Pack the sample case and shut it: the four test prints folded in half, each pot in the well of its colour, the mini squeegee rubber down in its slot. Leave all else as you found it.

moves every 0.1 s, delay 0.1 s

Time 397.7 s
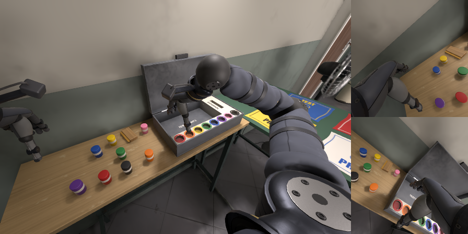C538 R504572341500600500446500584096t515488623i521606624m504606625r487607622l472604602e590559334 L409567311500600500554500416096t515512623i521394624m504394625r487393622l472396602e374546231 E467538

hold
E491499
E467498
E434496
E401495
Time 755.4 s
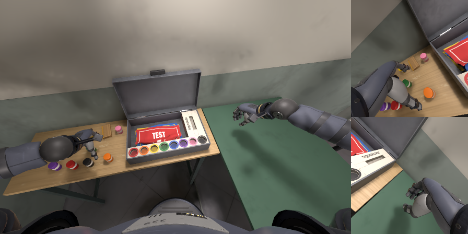C552 R581631348500600500464500593020t515529624i521565625m504564625r487565621l472566609e636565261 L411636317500600500533500406087t515503624i524402627m506400625r490460567l479461560e363555244 E500552

L493502496t500488500m500512500l500500499
L492502495500499500500i500507499m500512500
L489503493500498501500t500493500i500510500m500511500
L488504493t500494500i500501500m500501500
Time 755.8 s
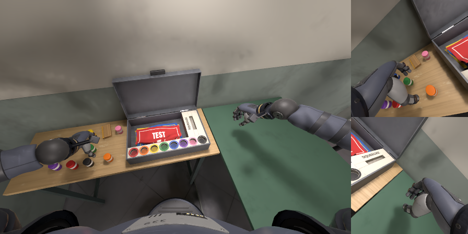C552 R581631348500600500464500593020t515529624i521565625m504564625r487565621l472566609e636565261 L408637315500600500534500406064t515492624i524411626m506413625r490460566l479461560e363554242 E500552

L488504493500499500500t501482498i499505500m500505499r500500498l500500498
L487504492500498500500t500501500i500500499m500501500r501500500l501500500
L487504492500498500500t501489499i500509499m500509499r500500499l500500499
L487504492500498500500t500507501i500502500m500501501r500500501l500500501
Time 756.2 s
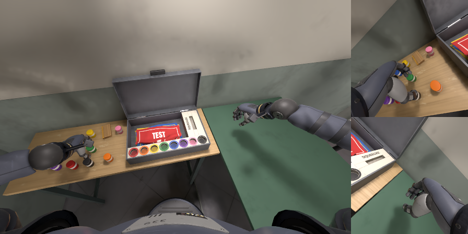C552 R581631348500600500464500593020t515529624i521565625m504564625r487565621l472566609e636565261 L402639312500600500536500407050t515483624i523416625m506418625r490460565l479461559e363551238 E500552

L488504493
L487505493500498500500
L488507493m500499500
L490509494
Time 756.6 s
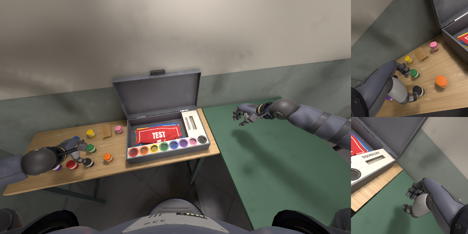C552 R581631348500600500464500593020t515529624i521565625m504564625r487565621l472566609e636565261 L396642308500600500539500408053t515487625i523418625m506419626r490460566l478461560e363548234 E500552

L492511495t500501500
L495512496
L497511498
L497509499
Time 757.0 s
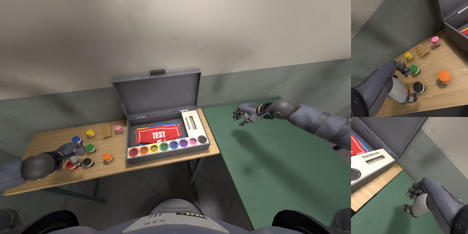C552 R581631348500600500464500593020t515529624i521565625m504564625r487565621l472566609e636565261 L394647307500600500539500408054t515487625i523418625m506419626r490460566l478461560e363548235 E500552

L498507499
L499504499
hold
hold
